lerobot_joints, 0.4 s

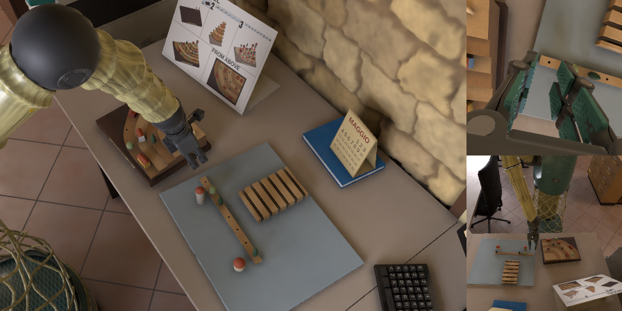R joints 131 12 17 113 -80 -21 75, 735 -160 140, 26 0 -96, 0 -100 0, 27. Torso joints 649. Base. Camera 427 -887 1217, 30 51 -81, 86 -52 0
{"j1.pos": 130.7, "j2.pos": 12.4, "j3.pos": 17.0, "j4.pos": 112.7, "j5.pos": -79.9, "j6.pos": -21.0, "j7.pos": 75.5, "grip.pos": 24, "t1.pos": 649.0, "forward.pos": 0.0, "left.pos": 0.0, "turn_left.pos": 0.0}

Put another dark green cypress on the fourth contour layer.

{"j1.pos": 129.0, "j2.pos": 19.5, "j3.pos": 14.7, "j4.pos": 109.9, "j5.pos": -80.1, "j6.pos": -21.9, "j7.pos": 67.3, "grip.pos": 24, "t1.pos": 649.0, "forward.pos": 0.1, "left.pos": 0.0, "turn_left.pos": 0.0}
